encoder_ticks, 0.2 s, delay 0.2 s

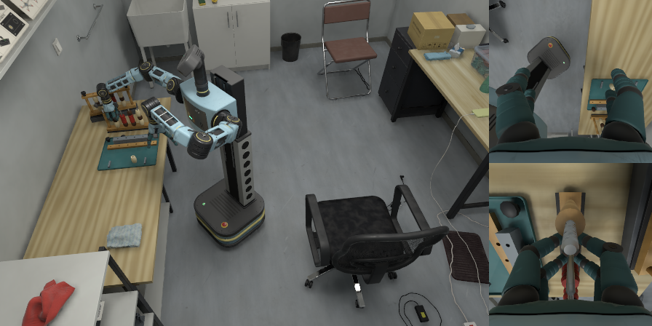R joints 42 90 -57 69 -85 76 -76, 363 -648 875, 0 0 -100, -59 -81 0, 5, tips 19 -10 130, 19 11 131, -19 10 130, -19 -9 131. L joints 114 27 -82 109 -63 100 50, 349 37 1126, 0 0 -100, 81 -59 0, 112, tips 19 66 131, 19 -66 131, -19 -66 131, -19 66 131. Torso joints 684. Base. Camera 784 1250 2262, -41 -54 -74, -76 65 -5
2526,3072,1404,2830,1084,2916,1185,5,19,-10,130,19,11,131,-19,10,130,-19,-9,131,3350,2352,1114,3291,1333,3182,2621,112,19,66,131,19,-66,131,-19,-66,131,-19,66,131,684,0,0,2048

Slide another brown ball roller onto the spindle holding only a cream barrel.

2526,3072,1404,2830,1084,2915,1185,23,18,-20,131,19,20,131,-19,20,131,-19,-21,131,3350,2352,1114,3291,1333,3182,2621,112,19,66,131,19,-66,131,-19,-66,131,-19,66,131,684,0,0,2048
